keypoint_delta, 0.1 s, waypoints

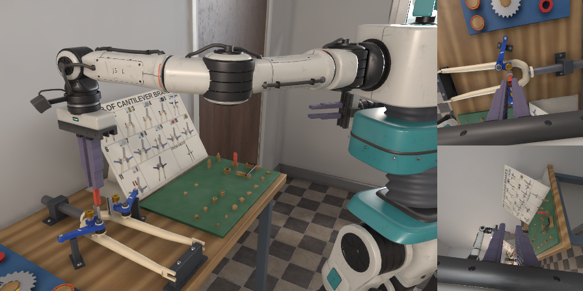R 338 315 1124, -97 0 -23, 0 100 0, 22. L -273 350 652, 0 100 -1, -86 0 52, 9. Base. Camera 513, 0 37 93, 100 -1 0

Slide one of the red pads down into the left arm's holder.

R499499500501502500501502501 L500506500507500496492500505
